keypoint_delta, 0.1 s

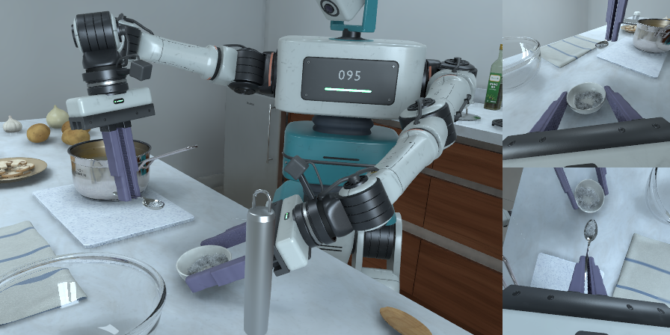R -194 294 762, 17 98 -9, -68 5 -73, 6. L -58 365 660, -86 48 18, 14 -12 98, 82. Camera 1294, 1 30 95, 100 -4 0

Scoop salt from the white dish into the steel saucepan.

R474486546495501486499500500 L500500500499500494501499506
